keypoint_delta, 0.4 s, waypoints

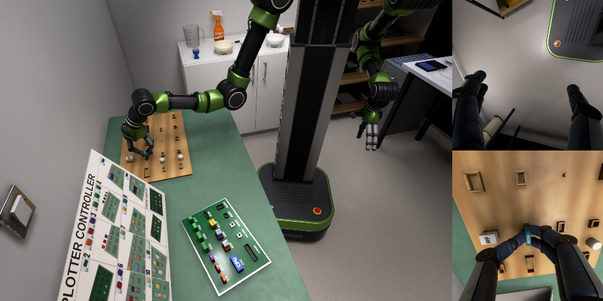R -359 705 744, 7 100 2, 97 -7 23, 1, tips 0 -9 144, 12 9 146, -12 9 147. L 568 762 833, -5 93 -36, 13 37 92, 126, tips 0 75 145, 12 -74 147, -12 -74 147. Base. Camera 1594, -3 69 72, 100 4 0

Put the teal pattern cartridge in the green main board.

R500492499505500502496500500t500531479i500473485m500471483 L500500500
